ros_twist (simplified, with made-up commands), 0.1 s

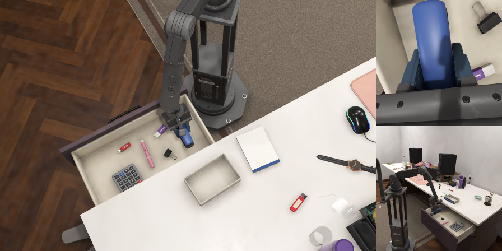R 464 -4 686, 29 28 -92, 71 -71 0, 35. Camera 1000 255 2258, -33 -14 -93, -28 96 -5

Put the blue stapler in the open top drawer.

twist: {linear: {x: 0.002, y: 0.001, z: -0.106}, angular: {x: 0.00, y: 0.00, z: 0.00}}
gripper: {position: 0.000}
